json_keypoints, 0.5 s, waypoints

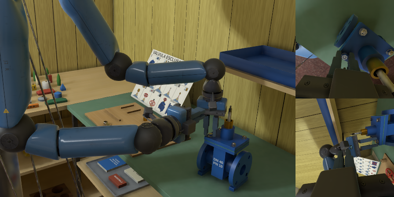R 521 -16 1091, 68 73 0, 0 0 -100, 7. L 588 123 962, 4 0 -100, 94 -33 4, 19. Base. Camera 373 -938 1497, 0 93 -37, 100 1 2
{"right": {"points": [439.3, -103.7, 1090.8, 520.9, -15.8, 1104.5, 521.0, -15.8, 1077.5]}, "left": {"points": [583.1, 123.5, 1082.2, 606.7, 116.6, 963.1, 569.6, 129.6, 961.5]}, "base": [0.0, 0.0, 0.000]}

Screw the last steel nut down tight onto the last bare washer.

{"right": {"points": [439.0, -103.6, 1090.8, 520.7, -15.7, 1105.4, 520.8, -15.7, 1076.9]}, "left": {"points": [582.6, 124.1, 1083.1, 599.9, 132.2, 963.6, 575.1, 114.9, 962.7]}, "base": [-0.1, 0.1, -0.001]}
